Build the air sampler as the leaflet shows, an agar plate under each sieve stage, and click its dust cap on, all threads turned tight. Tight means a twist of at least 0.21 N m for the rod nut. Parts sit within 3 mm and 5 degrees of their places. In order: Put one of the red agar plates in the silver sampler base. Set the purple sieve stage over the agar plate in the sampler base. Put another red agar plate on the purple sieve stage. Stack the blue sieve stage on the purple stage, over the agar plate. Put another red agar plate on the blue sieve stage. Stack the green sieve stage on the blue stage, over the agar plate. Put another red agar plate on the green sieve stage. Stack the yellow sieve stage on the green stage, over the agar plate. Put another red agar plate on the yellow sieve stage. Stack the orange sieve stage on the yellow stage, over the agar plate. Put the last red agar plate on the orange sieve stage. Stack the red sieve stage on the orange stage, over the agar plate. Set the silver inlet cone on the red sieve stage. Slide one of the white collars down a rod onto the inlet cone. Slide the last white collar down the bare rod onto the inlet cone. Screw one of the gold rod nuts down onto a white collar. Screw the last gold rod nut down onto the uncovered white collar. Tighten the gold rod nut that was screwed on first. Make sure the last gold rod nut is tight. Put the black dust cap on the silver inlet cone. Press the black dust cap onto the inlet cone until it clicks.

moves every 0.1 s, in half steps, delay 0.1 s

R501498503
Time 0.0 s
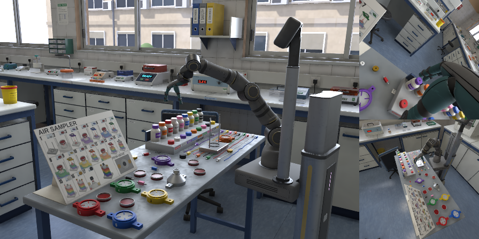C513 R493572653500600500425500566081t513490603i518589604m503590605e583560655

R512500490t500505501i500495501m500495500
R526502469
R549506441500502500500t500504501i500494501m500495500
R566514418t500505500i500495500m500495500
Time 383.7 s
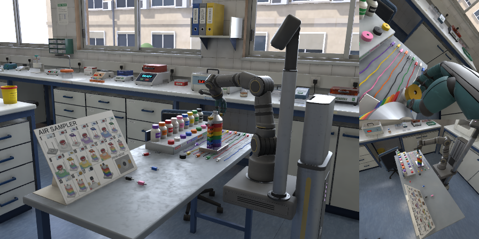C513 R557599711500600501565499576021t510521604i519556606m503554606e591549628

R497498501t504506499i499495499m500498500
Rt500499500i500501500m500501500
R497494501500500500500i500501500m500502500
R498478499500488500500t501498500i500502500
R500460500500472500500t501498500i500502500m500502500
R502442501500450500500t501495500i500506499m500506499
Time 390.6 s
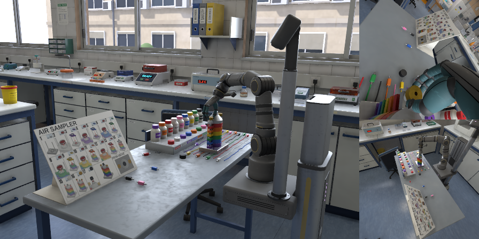C513 R541599686500600500409500458021t512521604i518555605m503555605e593548628

R501500504500566500500
R501502504500566500500
R501502504500566500500
R501500504500566500500
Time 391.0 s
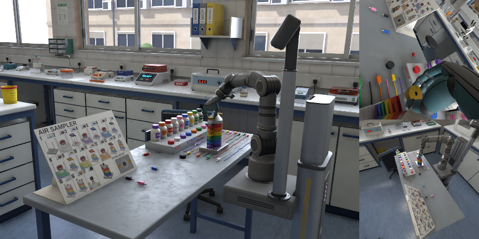C513 R541599686500600500400500502021t512521604i518555605m503555605e597548616

R501500504500564500500
R503500503500562500500
R503502503500560500500
R503502503500560500500
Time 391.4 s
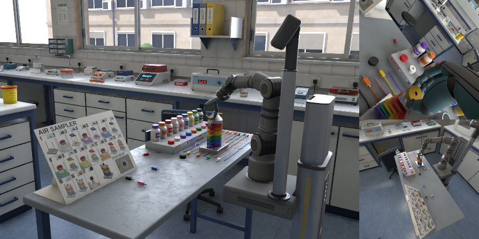C513 R541599686500600500407500536021t512521604i518555605m503555605e599548609

R503500503501560498500t505523492e488510455
R503500503501560498500
R503502503501560498500
R503502503500550500500
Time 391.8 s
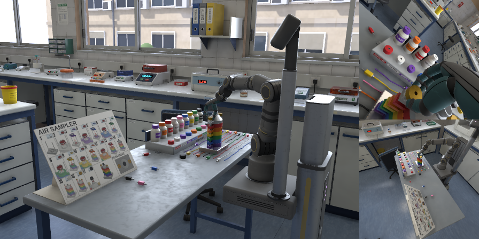C513 R541599686500600500429500571021t512522604i519556605m503555605e597550599

R501500503500530500500
hold
hold
hold
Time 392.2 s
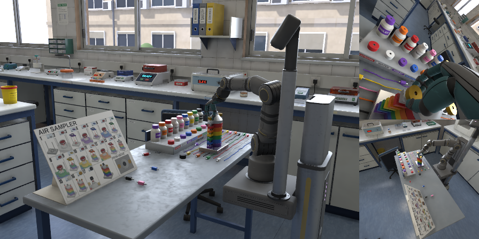C513 R541599686500600500443500582021t512521604i519556605m503555605e595551597

R502502501498522499500
R500502500498544499500
R500500500500558500500
R500500500500562500500e450518473
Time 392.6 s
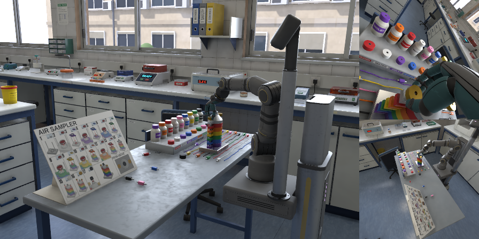C513 R541599686500600500453500588021t512522604i519556605m503555605e593552596

R500500500500562500500
R502500501499562497500
R502500501498562499500
R502500501500562500500
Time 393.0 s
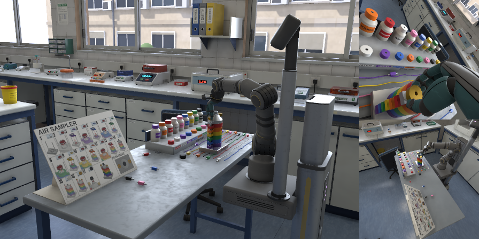C513 R541599686500600500489500599021t511522604i519556605m502555605e585555592

R502500501500562500500e437520496
R500500500500562500500t507522493i498483494
R500500500498562499500
R500500500498562499500
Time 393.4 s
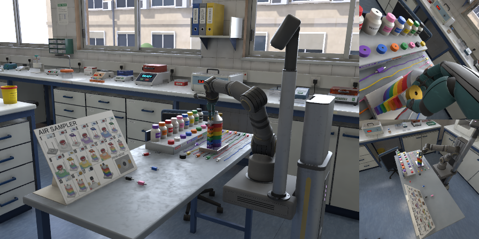C513 R541599686500600500532500595021t512522604i519556605m502555605e571559592

R500500500500562500500
R500500500500562500500
R500500500500562500500
R500500500498560499500
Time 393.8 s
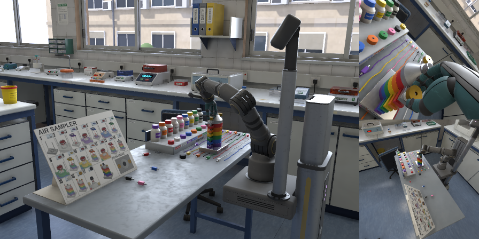C513 R541599686500600500565500576021t512522604i519556605m502555605e561563596

R500500500500560500500
R500500500500560500500
R500500500500560500500
R500500500500560500500
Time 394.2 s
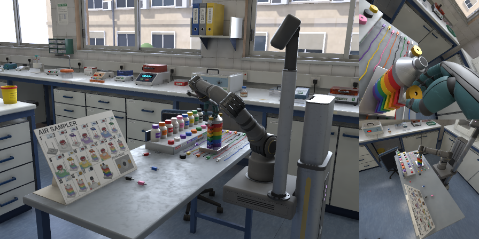C513 R541599686500600501586500550021t512522604i519556605m502555605e554566601

R500500500499560502500
R500500500500556500500
R500500500498538499500
hold
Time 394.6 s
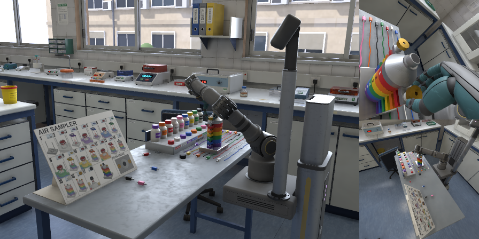C513 R541599686500600501599500516021t512522604i519555605m502555605e548570610

R500500500499506502500
hold
hold
Rt505517495i498486496m501494498
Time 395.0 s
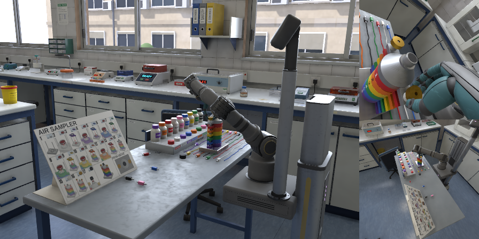C513 R542599686500600500600500507021t512522604i519556605m503554605e547571612

R498498499500492500500t502506499i499495499m500498499
R498494499500458500500t500499500i501500500m500501500
R498490499500416500500t500499500i501501500m500501500
R498490499500388500500t500498500i500501500m500502500
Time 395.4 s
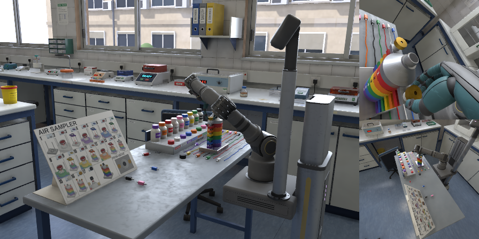C513 R541598686500600500596500529025t512520604i519559606m502556606e550568607

R500494500500378500500t500498500i500501500m500502500
R501498503500376500500t500495499i500504499m500506499e607452428
R501500503501374498500t500494500i499507499m500508499
R501502503503376499500t500496500m501506500
